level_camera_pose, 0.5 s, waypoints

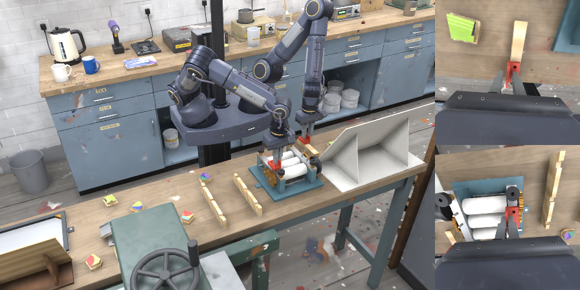R 187 840 1107, -1 100 1, -92 -1 -39, 4. L 360 911 1383, 0 100 0, -92 0 -38, 20. Base. Camera 964, -3 57 82, 100 5 0
R547710527499600501408499461004 L590728596500600500408500462020 B500500500

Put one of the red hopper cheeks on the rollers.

R547712527500600500408500462015 L590729596500600500407500463000
